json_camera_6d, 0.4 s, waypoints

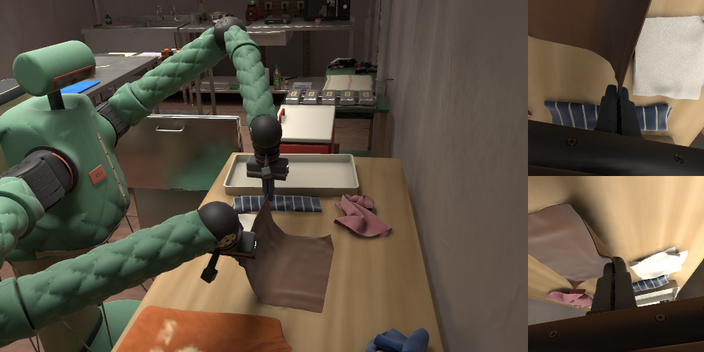R -54 189 1003, 17 46 87, -97 -8 24, 2. L 15 58 1246, 5 85 53, -97 -9 24, 2. Base. Camera 746, -4 -89 -46
{"right": {"position": [-0.054, 0.189, 1.003], "rotation": [-0.180, 0.883, -0.433, -0.968, -0.082, 0.237], "gripper": 0.002}, "left": {"position": [0.015, 0.058, 1.246], "rotation": [-0.249, 0.526, -0.813, -0.967, -0.093, 0.236], "gripper": 0.002}, "base": [0.000, 0.000, 0.000]}

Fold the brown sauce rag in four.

{"right": {"position": [-0.014, 0.192, 0.994], "rotation": [-0.179, 0.888, -0.423, -0.967, -0.079, 0.244], "gripper": 0.000}, "left": {"position": [0.055, 0.061, 1.236], "rotation": [-0.250, 0.532, -0.809, -0.966, -0.081, 0.245], "gripper": 0.004}, "base": [0.000, 0.000, 0.000]}
